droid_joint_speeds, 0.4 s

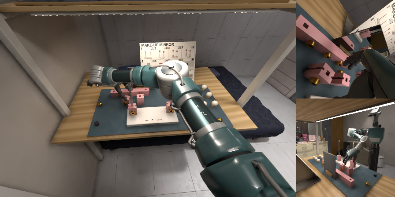R joints 91 7 -105 62 -123 96 -103, 665 -64 117, -21 -37 -91, 87 -49 0, 70, tips 15 4 124, 24 89 126, 7 89 125, -10 40 66, -22 39 60. Torso joints 649. Base. Head -17 45. Camera 133 -25 593, 68 -21 -71, -29 -96 0

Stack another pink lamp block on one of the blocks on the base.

[-0.02, -0.02, -0.01, -0.03, -0.01, -0.02, 0.00, 0.27, 0.000, 0.000, 0.000, 0.000, 0.000, 0.000, 0.000, 0.000, 0.000, 0.000, 0.000, 0.000, 0.000, 0.000, 0.000, 0.000, 0.000, 0.000, 0.000, 0.00, 0.00]
